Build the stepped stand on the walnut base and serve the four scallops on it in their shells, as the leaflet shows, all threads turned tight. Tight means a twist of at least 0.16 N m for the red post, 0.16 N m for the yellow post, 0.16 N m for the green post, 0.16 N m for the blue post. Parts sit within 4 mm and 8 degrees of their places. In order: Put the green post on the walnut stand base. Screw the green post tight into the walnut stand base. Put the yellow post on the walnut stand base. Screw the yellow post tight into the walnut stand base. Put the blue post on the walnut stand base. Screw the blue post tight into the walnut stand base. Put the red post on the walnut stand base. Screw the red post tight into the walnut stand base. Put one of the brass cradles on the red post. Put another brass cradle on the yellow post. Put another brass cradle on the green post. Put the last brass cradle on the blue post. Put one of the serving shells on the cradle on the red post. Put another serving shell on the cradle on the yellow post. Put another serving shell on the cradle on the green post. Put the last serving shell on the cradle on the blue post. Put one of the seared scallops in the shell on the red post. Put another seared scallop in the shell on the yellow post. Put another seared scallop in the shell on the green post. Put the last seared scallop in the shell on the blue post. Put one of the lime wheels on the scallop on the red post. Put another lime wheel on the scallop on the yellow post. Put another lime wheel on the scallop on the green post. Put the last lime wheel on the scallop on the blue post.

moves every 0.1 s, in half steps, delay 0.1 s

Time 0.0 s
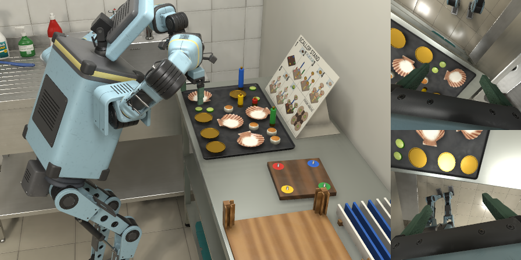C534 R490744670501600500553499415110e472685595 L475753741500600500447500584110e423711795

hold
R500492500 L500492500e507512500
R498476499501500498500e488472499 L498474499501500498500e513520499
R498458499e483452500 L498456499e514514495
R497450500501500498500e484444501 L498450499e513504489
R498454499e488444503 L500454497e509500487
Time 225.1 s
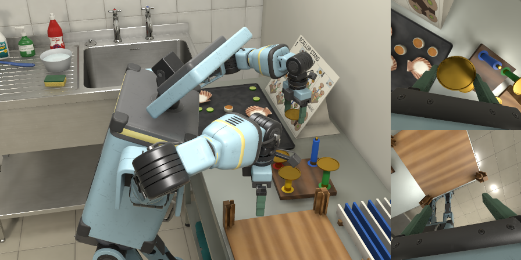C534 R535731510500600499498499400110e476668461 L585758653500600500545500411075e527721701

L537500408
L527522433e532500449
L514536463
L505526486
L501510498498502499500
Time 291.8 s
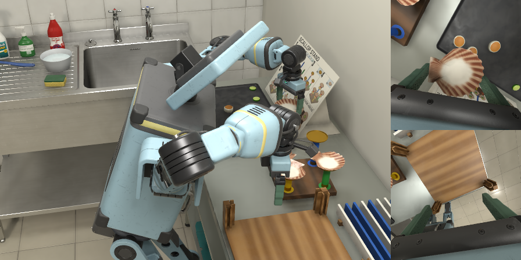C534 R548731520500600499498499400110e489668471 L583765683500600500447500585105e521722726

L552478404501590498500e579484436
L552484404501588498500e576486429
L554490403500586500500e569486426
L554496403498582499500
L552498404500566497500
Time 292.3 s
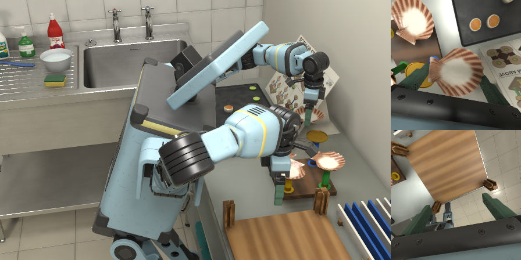C534 R548731520500600499498499400110e489668471 L599759655499600500536500593105e543719708

L550502408501546498500
L541502423501524498500
L531504444498508499500
L516504472498502499500
L505502494
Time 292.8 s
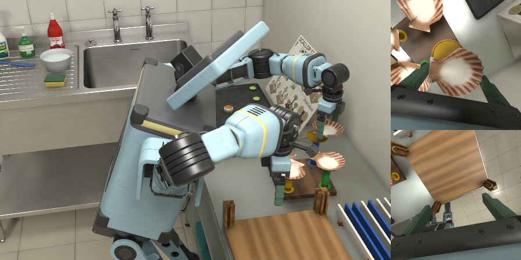C534 R548732520500600499498499400110e489668471 L610760634500600500562501579105e555718687

hold
hold
L480500500
L461500499
L457506501
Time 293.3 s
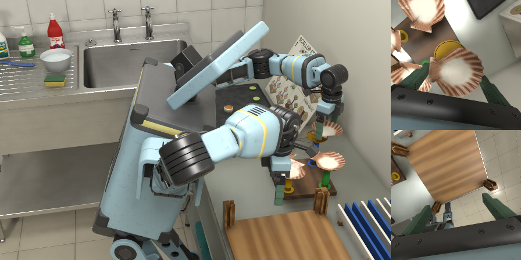C534 R548732520500600499498499400110e489668471 L608760634500600500562500579105e555719687

L462514502e490504525
L477520501e494504515
L493518500e499506504
L500510500e500504500
L500506500500500500510
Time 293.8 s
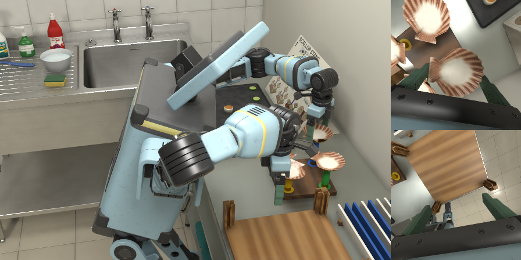C534 R548731520500600499498499400110e489668471 L601763634500600500562500579105e553720692

hold
hold
hold
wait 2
L500480500
L498462503500500500460
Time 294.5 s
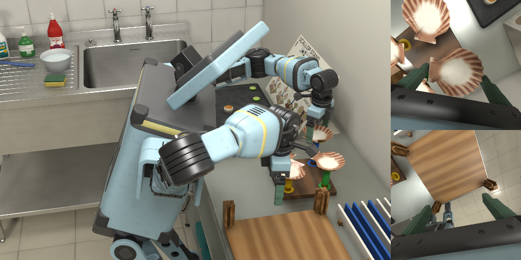C534 R548731520500600499498499400110e489668471 L601764634500600500562500579110e553721692

L486458519500500500460
L472468539502500501460
L455488561500502500462
L443510578499504502500
L439526587499506502500e437514583
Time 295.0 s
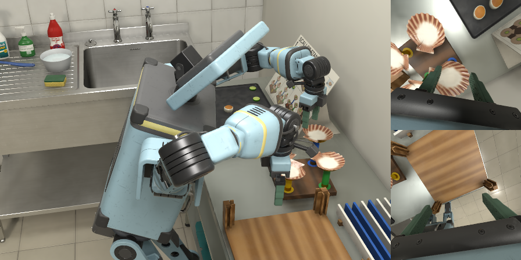C534 R548731520500600499498499400110e489668471 L595756642500600500562500578060e548718700

L442532584500506500500
L442542579500506500500
L445550576502506501500
L449564569502506501500
L456574560499506502500
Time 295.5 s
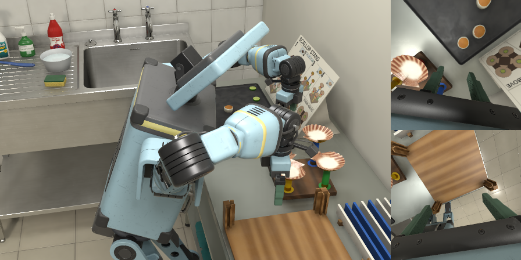C534 R548731520500600499498499400110e489668471 L578768666500600500567500574051e529724721

L467584545499504502500
L476588532500504500500
L487578518e477516511
L494560508e489508505
L500532503
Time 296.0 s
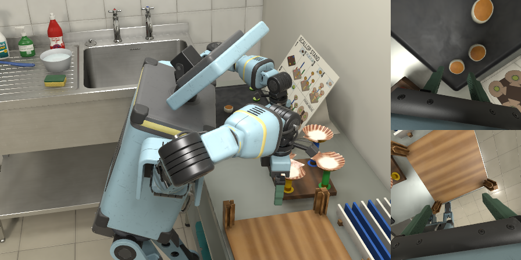C534 R548731520500600499498499400110e489668471 L571789676500600500569500572051e516731729

hold
L500500500
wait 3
L501502498
L503506500
L502510501
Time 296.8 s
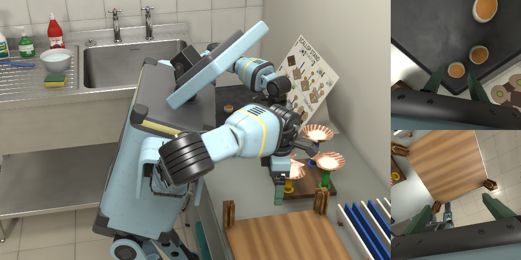C534 R548731520500600499498499400110e489667471 L571792676500600500569500572051e516731729

L502512501
L502512501
L501510498
L501510498
L500512500
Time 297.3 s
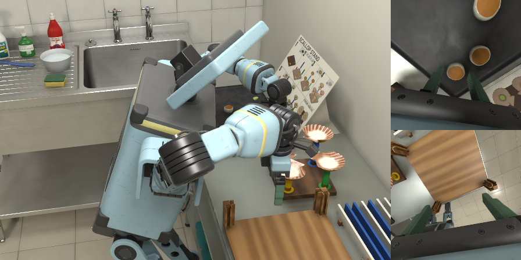C534 R548731520500600499498499400110e489667471 L571795676500600500569500572051e516732728

L499512502
L500510500
L500506500
hold
hold
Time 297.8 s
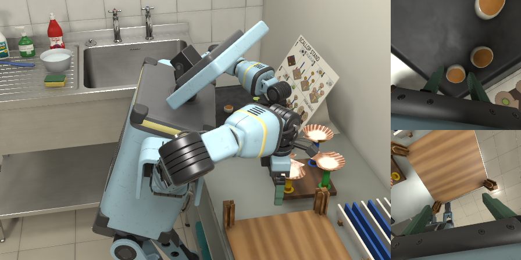C534 R548731520500600499498499400110e489667471 L571798676500600500569500572051e517733728

L500500500500500500497
L500500500500500500496
L500500500500500500497
hold
L500500500500500500497
hold
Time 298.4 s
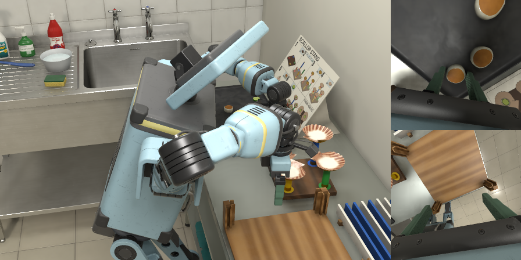C534 R548731520500600499498499400110e489667471 L571798676500600500569500572045e517733728

L500500500500500500497
hold
L500500500500500500497
hold
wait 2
L500476497
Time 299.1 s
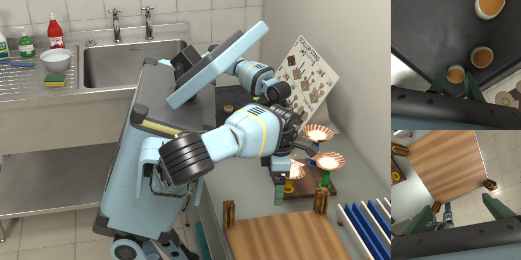C534 R548731520500600499498499400110e489667471 L571798676500600500569500572038e517733728

L501450488
L499430464
L495428439
L496432420
L496442408e565478458
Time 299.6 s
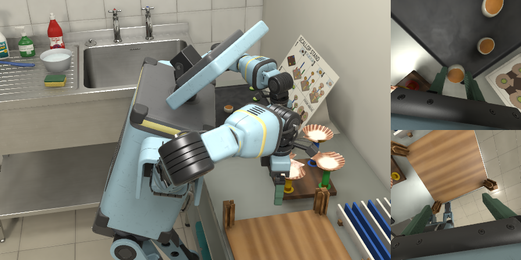C534 R548731520500600499498499400110e489667471 L571782666500600500569500572038e521730726

L493450401e571476447
L493458398e573478437
L494472396e571484433
L493488401
L494510426500500500500
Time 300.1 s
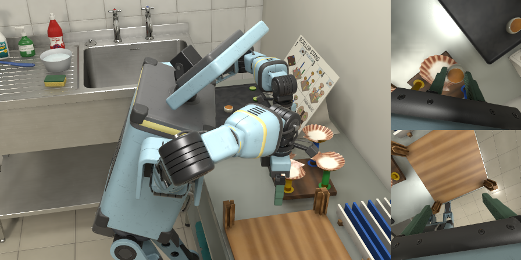C534 R548732520500600499498499400110e489667471 L569772639500600500569500572038e539725712

L497530456
L499526482
hold
hold
hold
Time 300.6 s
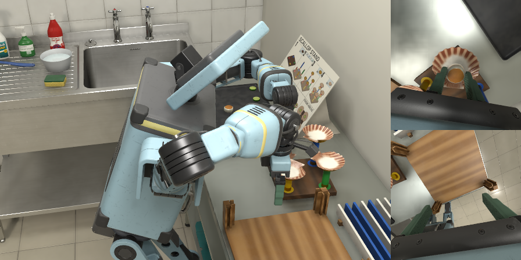C534 R548731520500600499498499400110e489668471 L569776631500600500569500572038e547726703

L500514500
L502526501
L500524503
L502516501
L500510500
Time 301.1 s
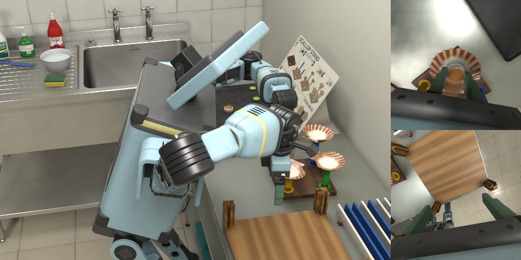C534 R548731520500600499498499400110e489668471 L569780631500600500569500572038e546729704

L500504500500500500510
hold
hold
hold
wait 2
L500482500
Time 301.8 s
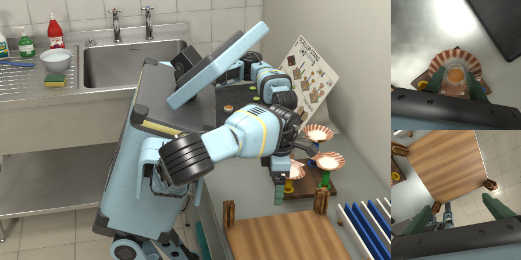C534 R548731520500600499498499400110e489668471 L569781631500600500569500572048e546729704

L499466504500500500503
L500464527
L500472554
L501488577e449490559
L502504593e438498564
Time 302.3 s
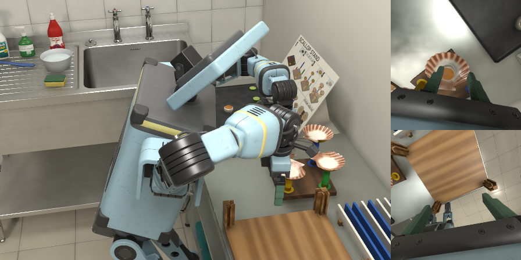C534 R548732520500600499498499400110e489668471 L569774637500600500569500572051e543726708

L503512598e431506564
L503516598e429506557
L503518598
L501520597
L502522596
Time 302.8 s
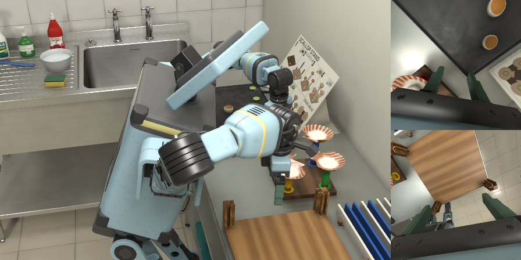C534 R548731520500600499498499400110e489668471 L569777666500600500569500572051e524727724

L503526594
L502538588
L501548577
L501548553
L500544527
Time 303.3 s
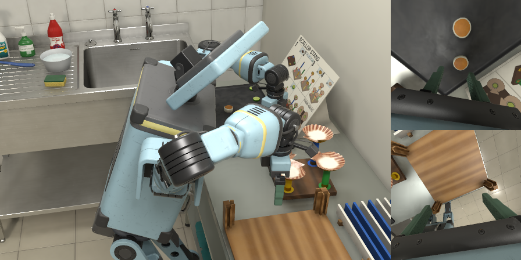C534 R548731520500600499498499400110e489668471 L569787689500600500569500572051e508730732

L501526508
hold
L500500500
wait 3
L500502500
L500506500
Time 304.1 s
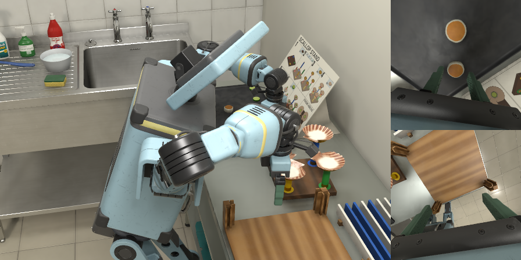C534 R548731520500600499498499400110e489668471 L570792691500600500569500572051e506731733

L500510500
L500512500
L500512500
L501512498
L501512498
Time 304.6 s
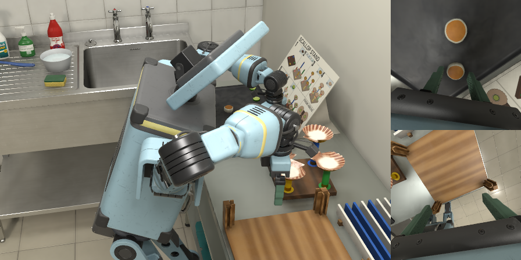C534 R548731520500600499498499400110e489668471 L570794691500600500569500572051e506731733

L500512500
L499510502
L500508500
L500506500
hold
